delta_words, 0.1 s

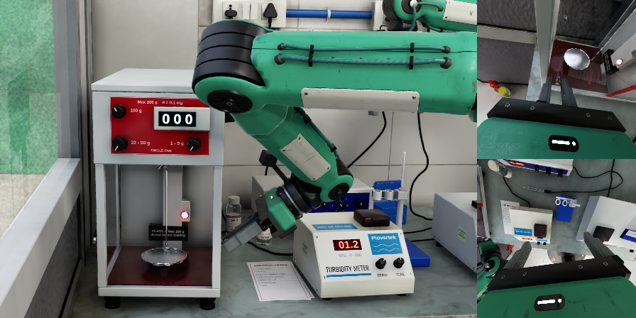R 329 163 1317, 0 100 0, 89 0 46, 110. L -5 381 1089, -80 60 -2, -3 0 100, 20. Camera 498, 0 21 98, 100 -2 0

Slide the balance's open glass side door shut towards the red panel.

R right 0 tipaway 0 L right 17 up 19 away 2 tipaway 0 open 25
